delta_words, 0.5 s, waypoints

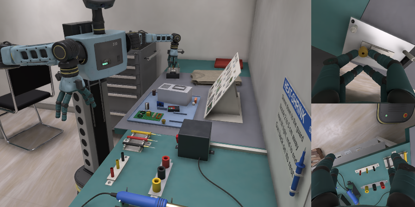R -303 382 792, 0 100 0, 60 0 80, 112, tips 19 -66 131, 19 66 131, -19 66 131, -19 -66 131. L 120 530 1899, -13 99 -4, 25 0 -97, 17, tips 19 17 131, 19 -17 131, -19 -7 128, -19 7 128. Base. Camera 602, -1 42 91, 100 2 0

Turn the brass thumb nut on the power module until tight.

R right 0 tipaway 0 L right 11 up 2 near 14 ccw 56 open 10t500505500i500495500m500486502r500514502 B500500500
